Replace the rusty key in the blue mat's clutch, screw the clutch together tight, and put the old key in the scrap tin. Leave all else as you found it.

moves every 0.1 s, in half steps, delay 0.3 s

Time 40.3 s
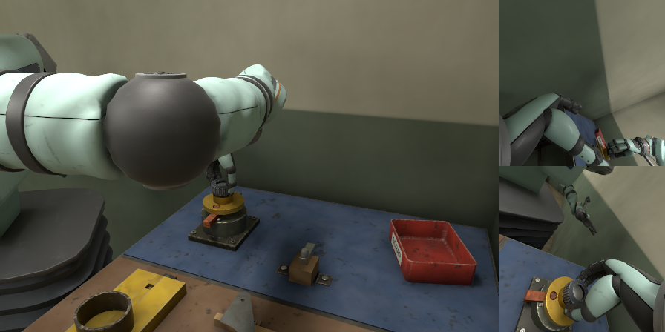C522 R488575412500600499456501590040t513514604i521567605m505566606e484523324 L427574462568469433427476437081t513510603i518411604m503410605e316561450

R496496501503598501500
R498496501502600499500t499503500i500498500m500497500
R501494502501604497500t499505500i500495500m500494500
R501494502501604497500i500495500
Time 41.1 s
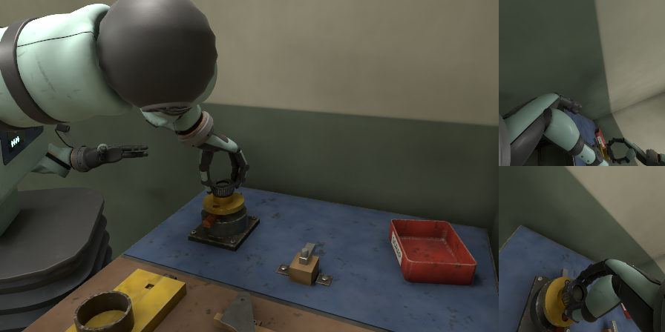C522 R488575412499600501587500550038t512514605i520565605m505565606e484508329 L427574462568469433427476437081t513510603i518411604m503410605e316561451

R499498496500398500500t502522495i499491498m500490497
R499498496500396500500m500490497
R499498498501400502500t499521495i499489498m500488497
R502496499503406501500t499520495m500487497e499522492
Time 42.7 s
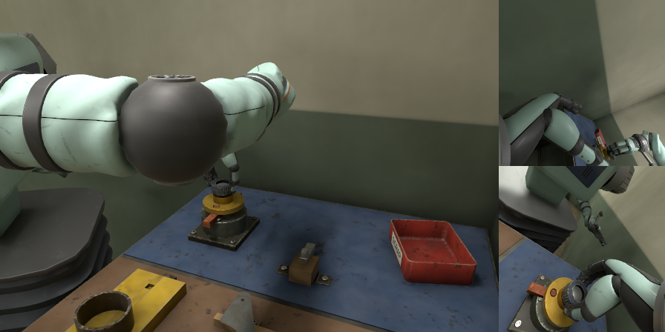C522 R488575412500600499435501576039t514514605i521565605m505565605e485524329 L427574462568469433427476437081t513510603i518411604m503410605e316561450

R498496501502596499500
R496498501500592500500i499500500
R498496501500592500500
R501494502502598499500
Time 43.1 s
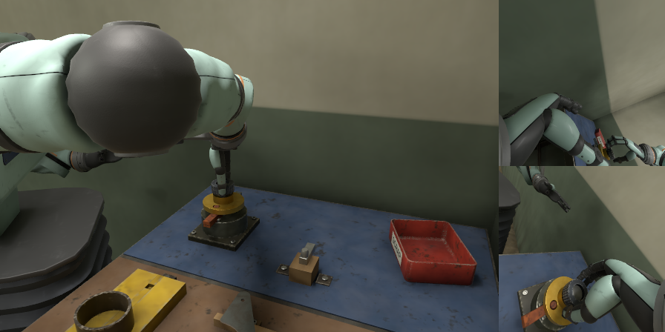C522 R488575411500600499504501600046t514510605i521569605m505569605e481514319 L427574462568469433427476437081t513510603i518411604m503410605e316561450

R501496502501602497500t499503500i500497500m500497500
R499496503501602497500t499505500i500495500m500495500
R498496501499594498500i500495500m500495500
R500496500499562498500t500505500i500495500m500495500
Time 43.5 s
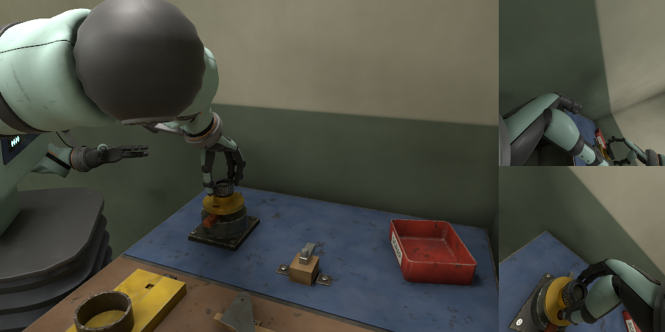C522 R488575412499600500569501572046t513510605i520569605m505568605e482509322 L427574462568469433427476437081t513510603i518411604m503410605e316561451

R500496500499526498500t500501500i500499500m500499500
R499496496498508501500t501508499i500497500m500496499
R499496496t502517497i499494499m500493498
Rt503523494i499490498m500490496
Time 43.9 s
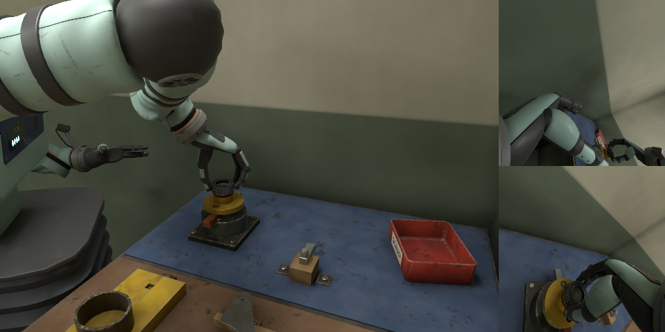C522 R488575412500600501597500525038t512513605i520564605m505564606e485505338 L427574462568469434427475437081t513510603i518411604m503410605e316561450

Rt502521495m500491497
R498496501500494500500t502522495i499489498m500489497
R498496501500460500500t502520495m500490497
R497498499500424500500e493528426
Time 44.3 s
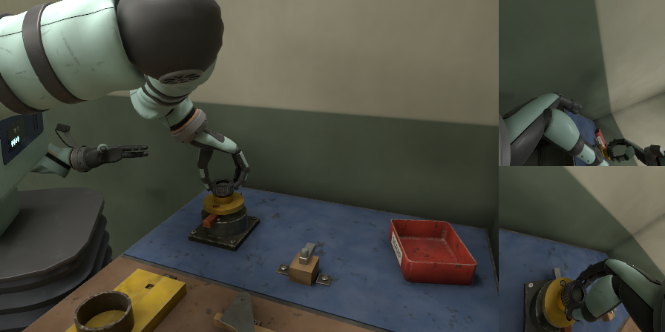C522 R488575412500600500597500523035t512516604i520563605m505562605e485504339 L427574462568469433427476437081t513510603i518411604m503410605e316561451

R497498499502410499500t502518496i499491499m500491498
R497498499502406499500t502517496m500492498
R497498499500404500500t501515497i499492499
R497498499501406502500t501514497m500493498
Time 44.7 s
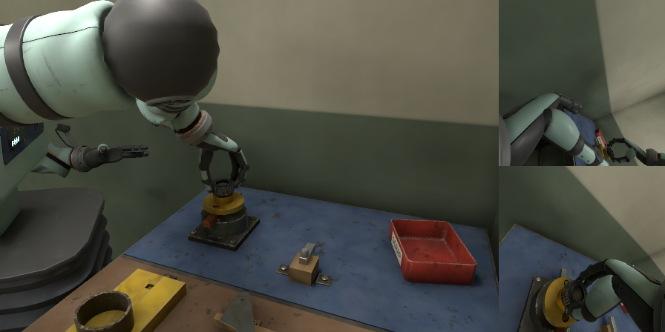C522 R488575412500600499582501558034t513516604i520563605m505562605e484507331 L428574462568469433427476437081t513510603i518411604m503410605e316561451

R497498499501408502500t500513498
R498498501500410500500t500512498i499492499
R498498501500408500500
R497498499501406502500
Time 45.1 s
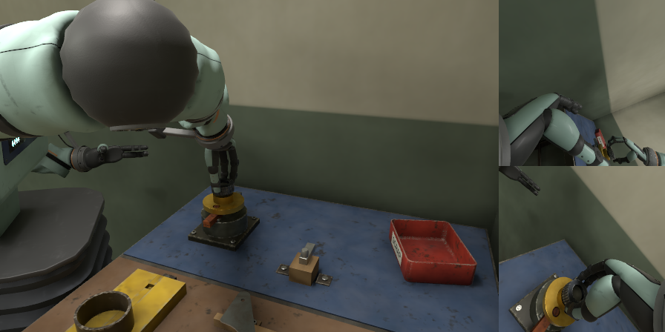C522 R488574412500600499524501597035t513516604i521564606m505563605e481510319 L427574462568469433427476437081t513510603i518411604m503410605e316561451

R497498499501404502500
R497498499500408500500t500515497i498491498
R497498499502438499500t501517496i498490498m500491498
R497496499500474500500t501518496
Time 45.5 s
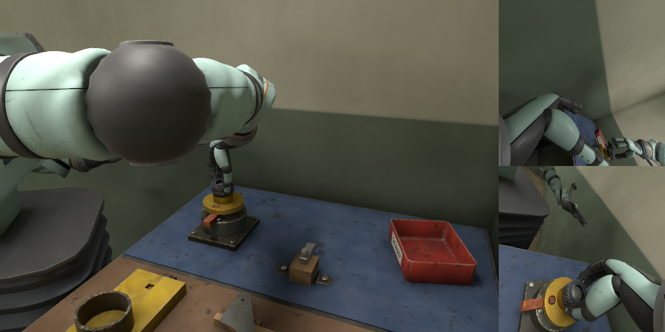C522 R488574412500600499456500590035t513516605i521563606m505563605e483517322 L427574462568469433427475437081t513510603i518411604m503410605e316561451

hold
hold
hold
R497484499
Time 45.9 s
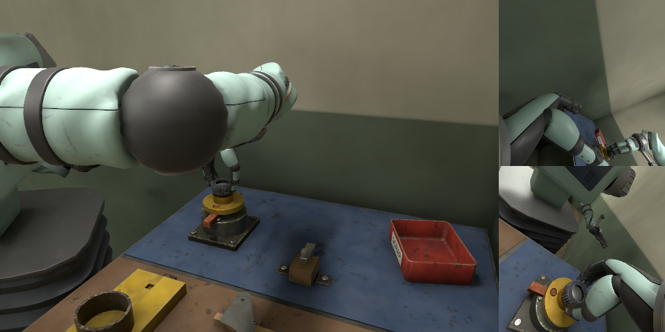C522 R488574412500600500426500567034t513516604i520563605m505562605e485522330 L427574462568469433427476437081t513510603i518411604m503410605e316561450

R499472496
R503464486500504500500
R508464471500512500500
R515480449500524500500
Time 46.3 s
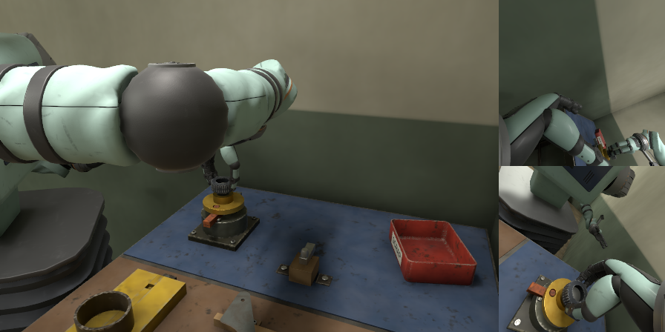C522 R488573412500600500426500567034t512516604i520563605m504563605e485522330 L427574462568469433427476437081t513510603i518411604m503410605e316561450

R523494430500532500500
R525502420500536500500e467490418
R524506421500538500500e462488422
R521516432500538500500e461494431
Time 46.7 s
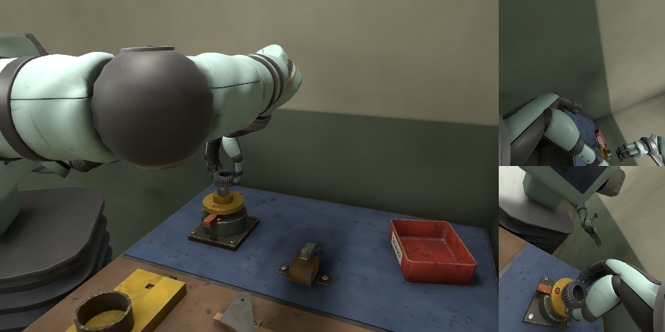C522 R491568404500600500436500576034t512516604i520563605m504563605e483518323 L427574462568469433427476437081t513510603i518411604m503410605e316561450

R517528444500534500500
R514556456498520501500
R510582469
R504584483
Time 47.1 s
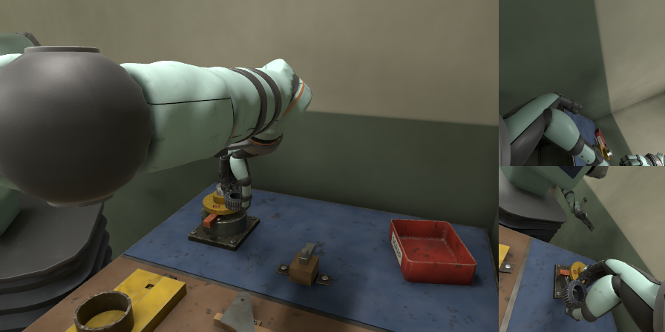C522 R496571387500600500460500591034t512516604i520563605m504563605e475516306 L427574462568469433427476437081t513510603i518411604m503410605e316561450

R500570496
R498548501
R496530501
R496520501
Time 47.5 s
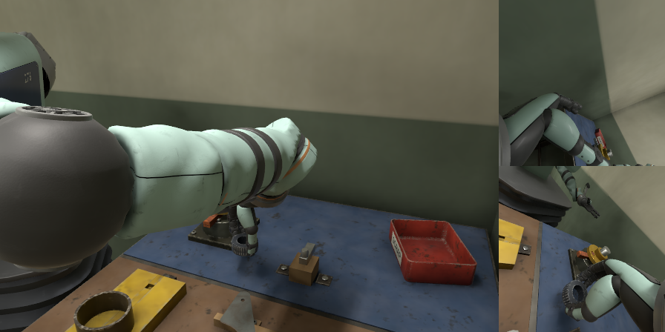C522 R498588381499600500465500594034t512516604i520563605m504563605e472524301 L428574462568469433427476437081t513510603i518411604m503410605e316561451

R498514501t501513497i499492498m501493498
R498508501t500505500i499497500m500498500
R498502501t500499500i500501500m500501500
Rt500499500i500502500
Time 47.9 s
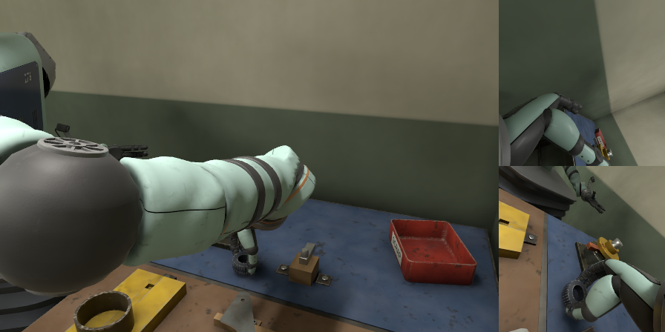C522 R498595382500600500465500594034t512516604i520563605m504563605e473529302 L427574462568469433427476437081t513510603i518411604m503410605e316561450

Rt500499500i500502500m500502500
Rt500498500i500503500m500503500
Rt500495500i500505500m500506500
Rt501493500i500507500m500508500
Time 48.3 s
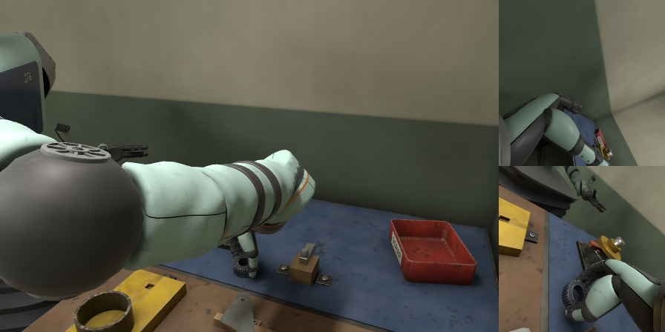C522 R498596382500600500465500594038t512513605i520565605m505564606e473530303 L427574462568469433427476437081t513510603i518411604m503410605e316561450

Ri500505500
R498482501m501503500e501486497
R498466501502500499500m501501500e500476496
R495446504503496497500
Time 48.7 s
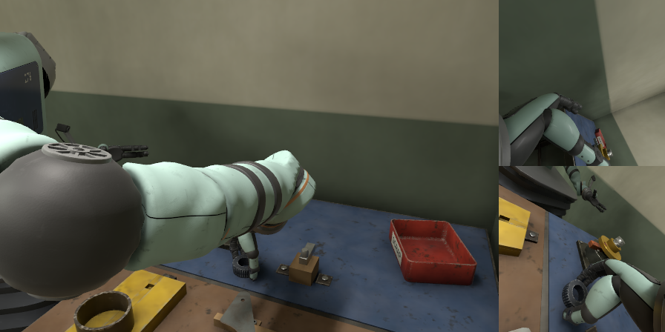C522 R498597382500600500465500594050t512508605i520571606m505571606e473530303 L428574462568469433427476437081t513510603i518411604m503410605e316561451

R492426507502492495500
R490412514504488494500
R486408525507484491500
R479424540508478488500
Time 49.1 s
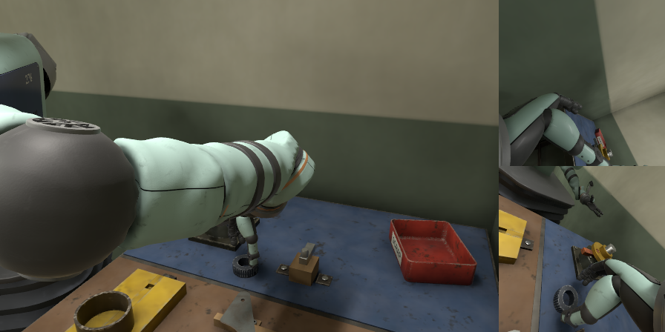C522 R498588382501600501463500593053t513506605i520572606m506572606e472526302 L428574462568469433427476437081t513510603i518411604m503410605e316561451

R472448551508476486500
R466470562509474484500
R464486569510472481500e524500540
R465494567509474484500
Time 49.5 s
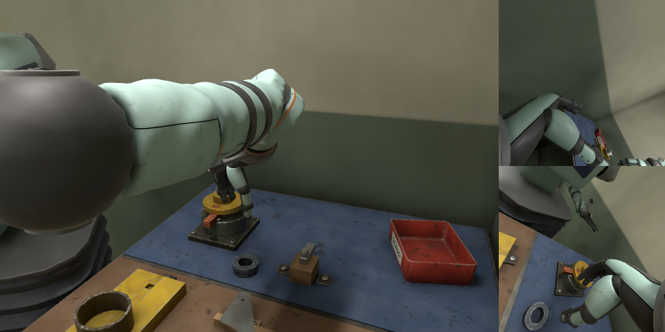C522 R494571389509599507450499587053t513506605i520572606m506572606e473519302 L427574462568469433427476437081t513510603i518411604m503410605e316561450

R467496560508478486500
R474498544505484490500
R483498528504490492500
R490498514503494497500
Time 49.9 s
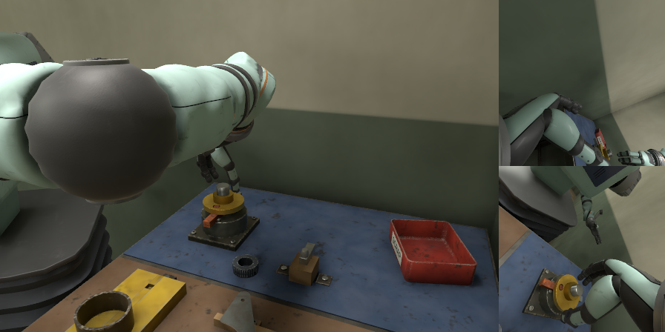C522 R488569404519597515434501575053t513506605i520572606m506572606e478519311 L427574462568469433427476437081t513510603i518411604m503410605e316561450

hold
hold
R501502502497500503500
R502508506492500507500
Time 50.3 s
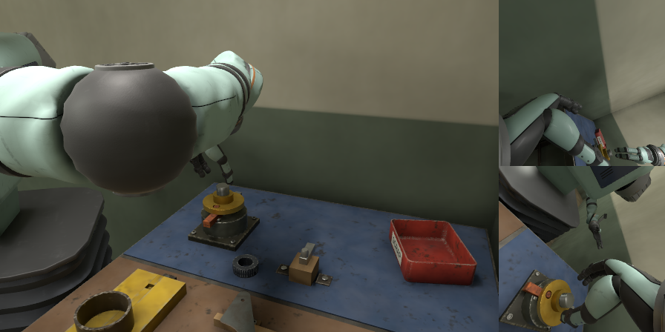C522 R485569409522596519429502570053t513506605i520572606m506572606e480520316 L427574462568469433427476437081t513510603i518411604m503410605e316561450

R507514508486500514500
R508518510482500520500
R507520508482500522500
R507518508484500519500t500502500i500498500m500497500
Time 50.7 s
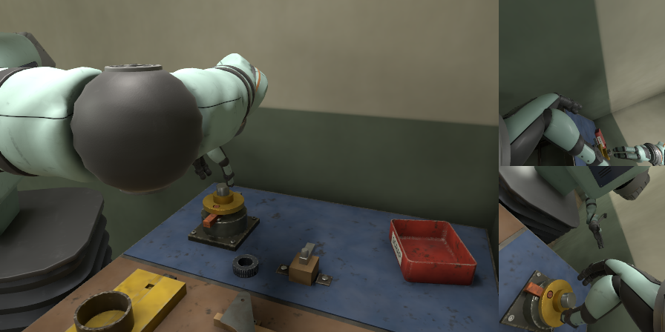C522 R486570410518597515429502570053t513506605i520572606m506572606e481521318 L427574462568469433427476437081t513510603i518411604m503410605e316561450

R504518505488500513500t500508500i500492500m500491500
R501516504492500507500t500512500i500489500m500488500
R500516500t500511500i500488500m500487500
R500516500t500510500i500487500m500488500
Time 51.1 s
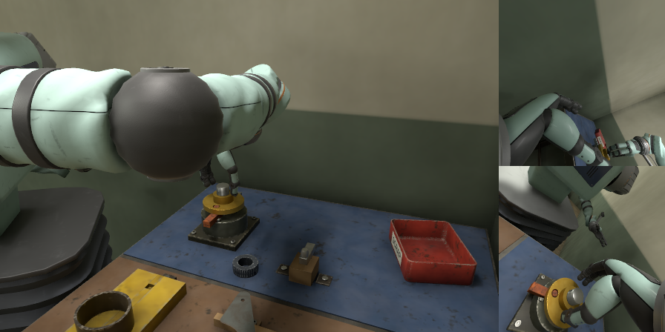C522 R487575412502600502428500570052t513507605i520571606m506571606e484522327 L428574462568469433427475437081t513510603i518411604m503410605e316561450

R500512500t500501500i500494500m500499500
R499506498t500508499i499496499m500495498
Rt501518495i498493497m500492496
Rt503526492i498489496m499488495
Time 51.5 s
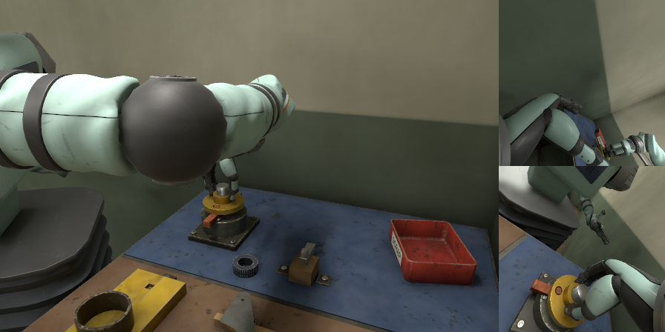C522 R487579412500600500428500570032t513515605i521559606m506560607e485524330 L427574462568469433427476437081t513510603i518411604m503410605e316561450

Ri498489497
Rt503523493
R499496498
R497484499
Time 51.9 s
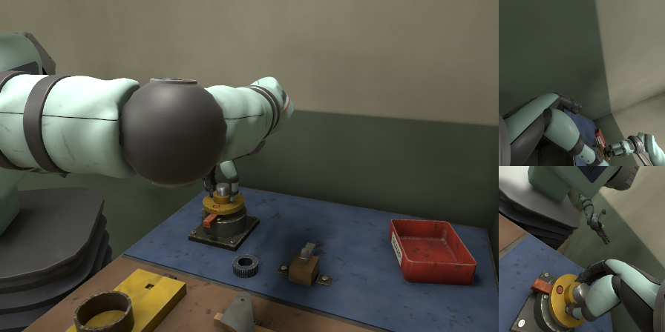C522 R488580412500600500428500570030t513517604i521559605m505560605e485525330 L427574462568469433427476437081t513510603i518411604m503410605e316561451

R497470499t502519495i498490497m501490496
R497454499t501521494i498489497m501489496
R499444498t501522494i498488497m500488496e499462498
R506438498500504500500
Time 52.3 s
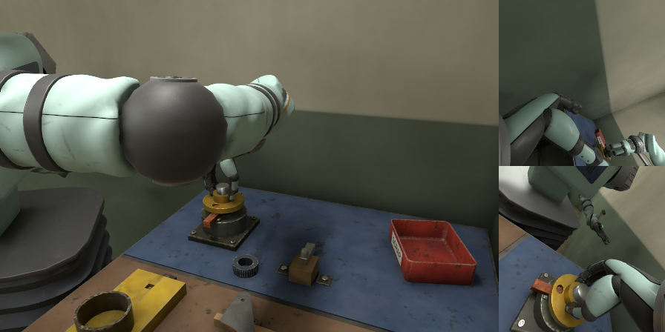C522 R488578412500600500428500570030t513517604i521560605m504560605e485524329 L428574462568469433427475437081t513510603i518411604m503410605e316561450

R516442496500508500500
R537462490500518500500
R556484485500528500500
R568496483500534500500
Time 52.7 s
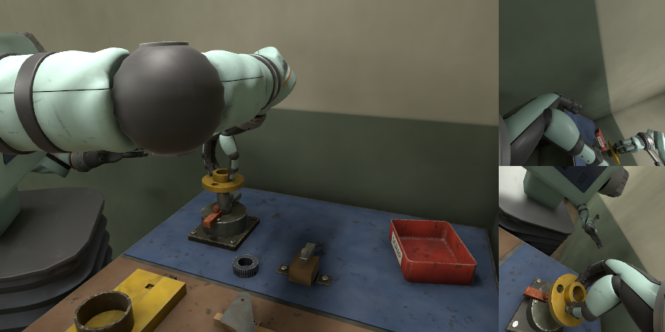C522 R489567412500600500430500571030t513518604i521560605m504560605e485518329 L427574462568469433427476437081t513510603i518411604m503410605e316561450

R572500481500536500500
R568504483501536497500
R563510485501534497500e500502496
R555524486500532500500e499506496
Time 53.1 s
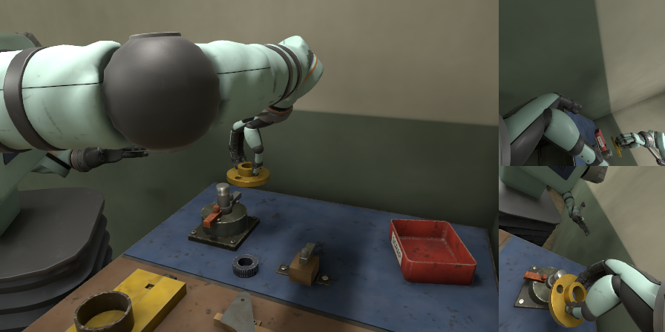C522 R502565408500600500447500585030t513517604i521560605m504560605e484516326 L428574462568469433427476437081t513510603i518411604m503410605e316561450

R547540489500526500500
R531562492499514498500
R518582496499506498500
R506578498
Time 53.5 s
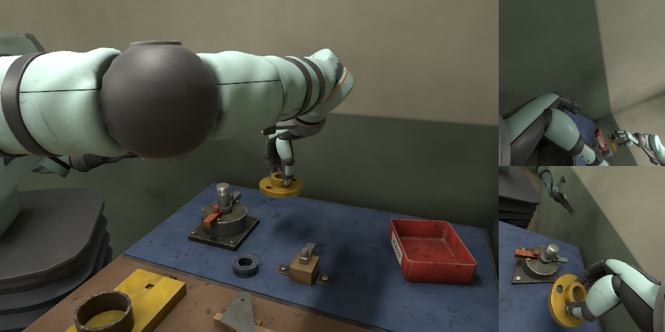C522 R515570405499600500469500595030t513517604i521560605m504560605e484517325 L427574462568469433427476437081t513510603i518411604m503410605e316561450

R498562501
R496542500
R496526500
R497516499
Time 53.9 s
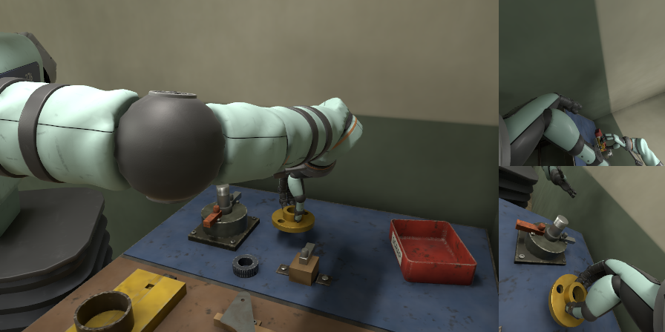C522 R520587404499600500474500596030t513517604i521560605m504560605e484527327 L428574462568469433427475437081t513510603i518411604m503410605e316561450

R498512501t500517496i498491498m501491497e502504506
R498506501t500506499i499497499m500497499
R496500501t500499500i500501500m500501500
Rt500499500i500501500
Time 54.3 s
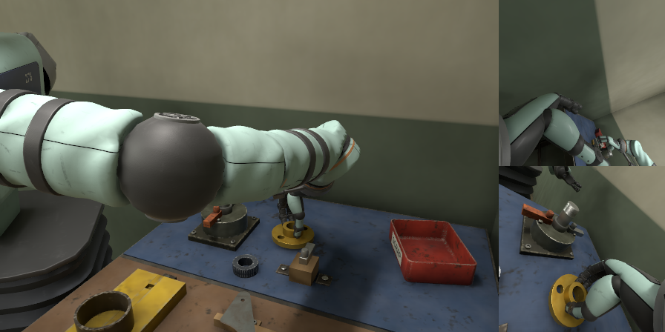C522 R519594404500600500473500596030t513517604i521560605m504560605e484532328 L427574462568469433427476437081t513510603i518411604m503410605e316561450

R497500499t500499500i500502500m500502500
Rt500499500i500503500m500503500
Rt500495500i500506500m500506500
Rt500493500i500508500m500509500
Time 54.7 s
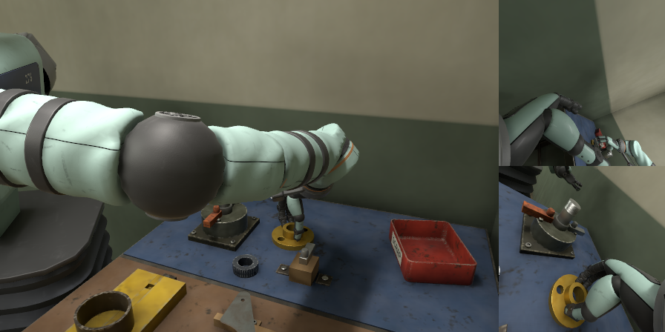C522 R519594404500600500473500596034t513515605i520561605m504562605e484532328 L427574462568469433427476437081t513510603i518411604m503410605e316561450

R498494501t500495500i500506500m501509500
R498482501m501507500
R497464499500498500500t500505500i500496500m501498500
R492440496503490497500t500506500i500490500m500489500
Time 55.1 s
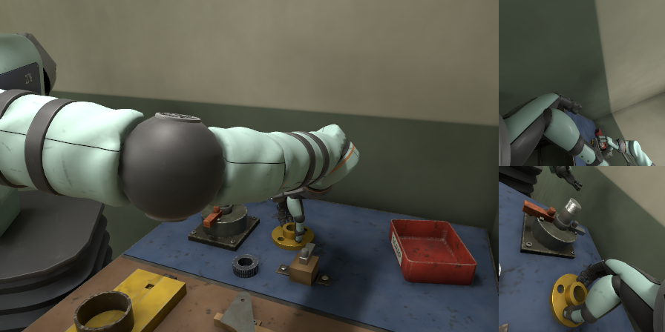C522 R519595404500600500473500596045t513510605i520568605m504568605e484532328 L427574462568469433427476437081t513510603i518411604m503410605e316561450

R485420495507482495500i500490500m500488500
R474410495509474495500t500505500i500495500m500495500e497462480
R467410493511468494500t500504500i500497500m500495500e494462479
R455428489512466493500t500504500e493474475
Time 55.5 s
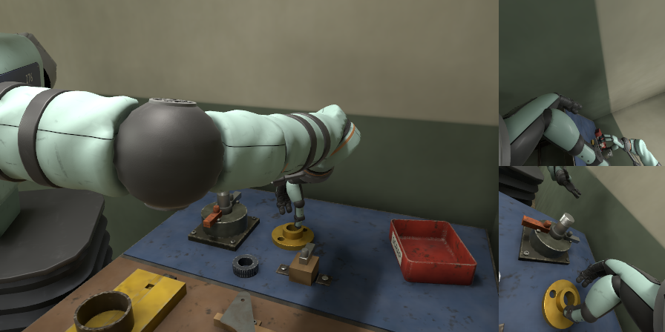C522 R518585404502600502468499595039t513513605i521563605m505566606e484529326 L428574462568469433427476437081t513510603i518411604m503410605e316561450

R446452486510466492500t500501500i500499500m500499500
R441472486509466490500t500506499i499496499m500497499
R439484485509466490500t500502500i499500500m500499500
R432494485509466490500t500505499i499498499m500497499
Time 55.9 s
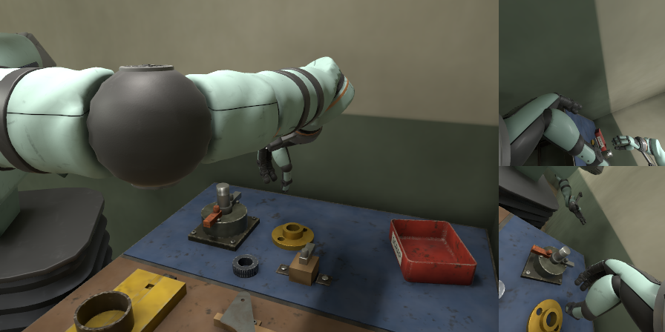C522 R511568402506599511447494585029t513518605i520559605m505559606e482521321 L427574462568469433427476437081t513510603i518411604m503410605e316561450

R430500484509466490500t500499500i500501500m500501500
R434510484509466490500t500499500m500501500
R439518487509466490500e490512478
R444528487509468490500
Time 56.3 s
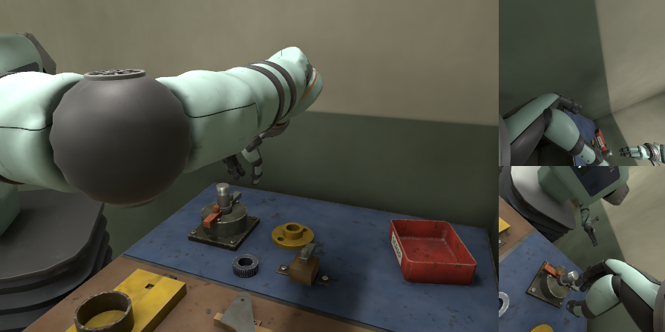C522 R497566399511598519427495568023t513521604i519557605m505558605e479521314 L427574462568469433427476437081t513510603i518411604m503410605e316561450

R448538487507474489500
R460534491504482492500
R477524496502488495500
R489512498
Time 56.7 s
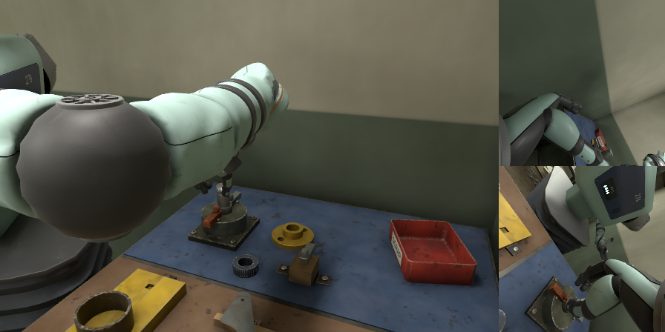C522 R485571397513595529412498548026t513520604i520558605m505559605e477524308 L427574462568469433427476437081t513510603i518411604m503410605e316561451

R494504500500498500500
hold
hold
hold
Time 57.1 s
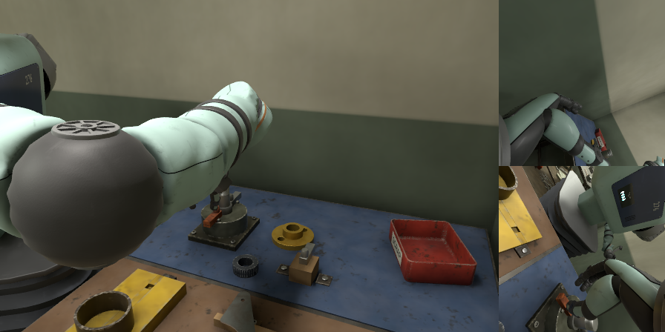C522 R480576396515594531409500542026t513520604i520558605m505559605e475528306 L427574462568469433427476437081t513510603i518411604m503410605e316561451

R502510506
R504526509t500502500i500499500m500498500
R502530512t500504500i500497500m500495500
R502528512t500504500
R503524507t500504500i500496500m500495500
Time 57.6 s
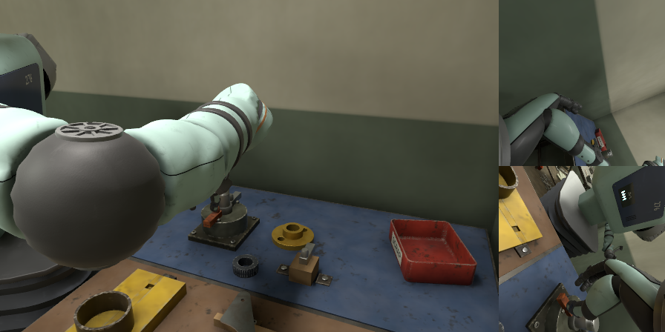C522 R481578396514594531409500541026t513520604i520558605m505559605e476529307 L427574462568469433427476437081t513510603i518411604m503410605e316561451

R500516506t500504500i500496500m500495500
R500508504m500495500
R499504503t500503500i500496500m500495500
R498500501t500499500i500496500m501500500
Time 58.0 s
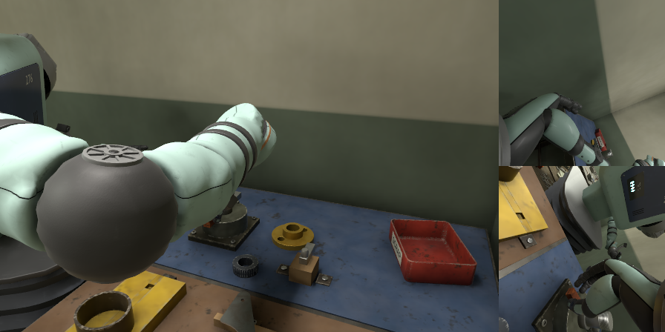C522 R482584399514594531409500541018t513524604i520555605m505554605e477534310 L428574462568469433427476437081t513510603i518411604m503410605e316561451

Ri500496500m500501499
Rt499500500i500499500m500499499
Rt500508498i500499499m499495498
R498494501t501514496i499496498m499492498
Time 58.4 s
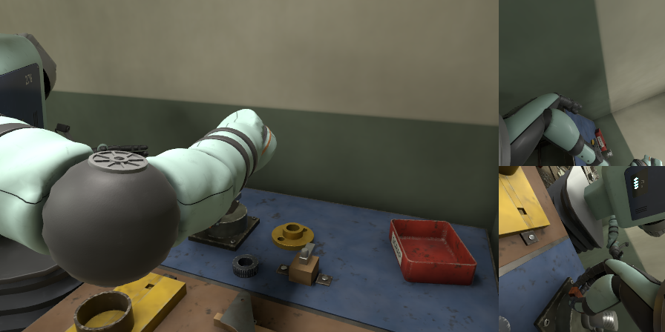C522 R482586399514594531409500541012t513526604i520551605m506550606e477535310 L427574462568469433427476437081t513510603i518411604m503410605e316561451

R498484501t502518494i499493497m499491496
R497472499m500491496
R497462499m500491496
R500456500500502500500
